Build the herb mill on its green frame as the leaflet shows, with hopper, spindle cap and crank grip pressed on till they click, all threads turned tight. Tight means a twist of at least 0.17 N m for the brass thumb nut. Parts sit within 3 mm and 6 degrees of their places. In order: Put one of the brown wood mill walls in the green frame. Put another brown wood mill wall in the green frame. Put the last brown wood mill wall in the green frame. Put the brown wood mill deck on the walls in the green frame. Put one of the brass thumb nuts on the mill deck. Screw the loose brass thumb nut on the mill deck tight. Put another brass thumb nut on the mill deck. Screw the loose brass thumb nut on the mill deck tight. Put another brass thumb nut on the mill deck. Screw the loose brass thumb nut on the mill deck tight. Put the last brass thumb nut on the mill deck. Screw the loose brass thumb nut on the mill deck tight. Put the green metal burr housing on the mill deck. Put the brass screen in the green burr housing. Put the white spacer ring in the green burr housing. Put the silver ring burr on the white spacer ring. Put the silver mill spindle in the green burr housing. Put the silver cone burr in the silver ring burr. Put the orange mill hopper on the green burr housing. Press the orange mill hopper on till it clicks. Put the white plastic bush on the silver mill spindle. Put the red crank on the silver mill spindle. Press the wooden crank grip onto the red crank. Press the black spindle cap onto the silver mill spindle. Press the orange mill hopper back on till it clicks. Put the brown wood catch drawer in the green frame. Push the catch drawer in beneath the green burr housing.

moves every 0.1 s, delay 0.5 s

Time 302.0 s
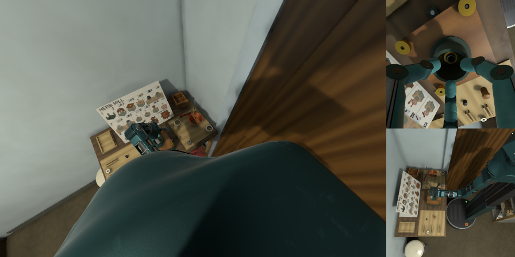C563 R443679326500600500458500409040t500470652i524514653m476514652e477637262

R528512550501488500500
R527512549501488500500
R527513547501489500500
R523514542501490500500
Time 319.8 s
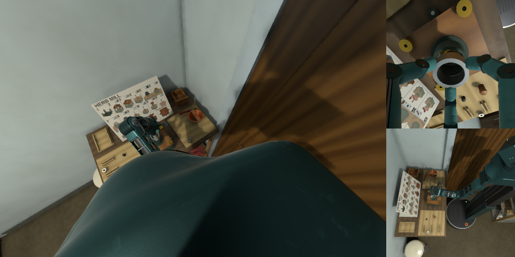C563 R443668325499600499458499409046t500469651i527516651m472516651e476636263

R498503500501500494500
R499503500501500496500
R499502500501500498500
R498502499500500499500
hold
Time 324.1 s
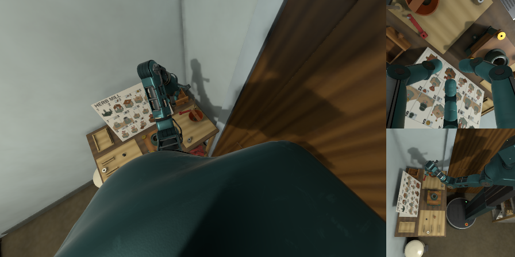C563 R472633364500600500431500428029t500477653i520511652m481511652e475618300

R529468539501510500500
R528470537501509500500
R524475533501508500500
R520481527501507499500
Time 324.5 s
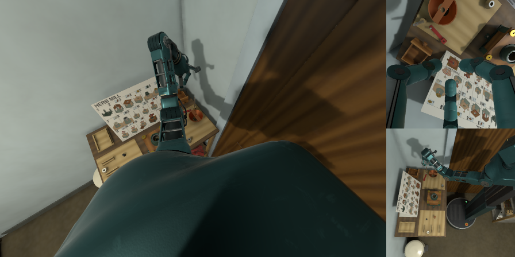C563 R486618382499600499421499439030t500477653i520512652m480511653e481597317

R514493518501505499500
R507505510
R502510504
hold
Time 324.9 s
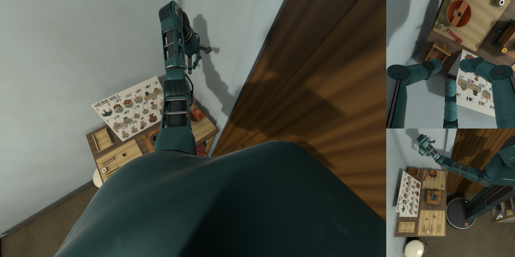C563 R496607395499600499414499448030t500477653i520512652m480511653e485580325

R499502501
hold
hold
hold
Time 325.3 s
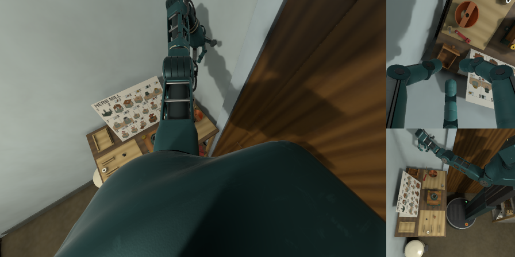C563 R501606402500600500412500453030t500477653i520512652m480511653e489562329

R500502500
R500506500e501505500
R500511500e501510500
R500515500e500516500
R500519500e500520500
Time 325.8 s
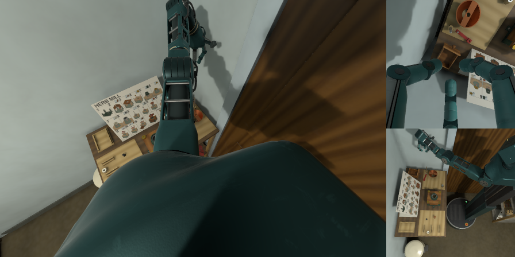C563 R501606402500600500412500453030t500477653i520512652m480511653e489563329

R500524500e500523500
R500526500e500524500
R500524499e500523500
R500516499e500517501
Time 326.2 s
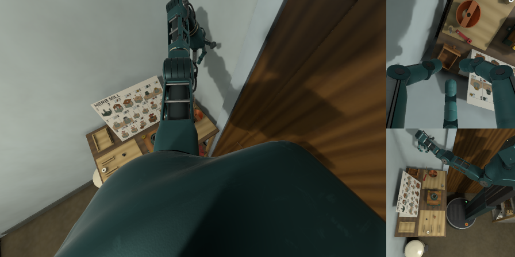C563 R501607402500600500412500453030t500477653i520512652m480511653e489563329

R500513500e500513501
R500516500e500516501
R500519500e500519500
R500518500e500518500
